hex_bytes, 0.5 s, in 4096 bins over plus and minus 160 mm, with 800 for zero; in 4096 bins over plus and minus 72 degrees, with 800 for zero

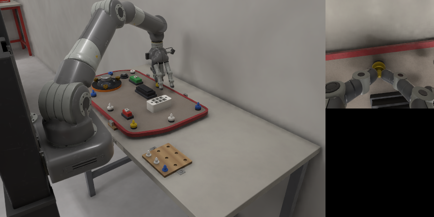R -34 585 1379, 1 100 -3, 45 -3 -89, 4, tips 0 -16 175, 30 100 174, 0 12 177, -30 95 176. Base. Camera 1516, -1 48 87, 100 2 0

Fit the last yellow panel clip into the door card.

7FF7F28CF800800800FFF8008008008007E28128007FE7F3800800800800800800
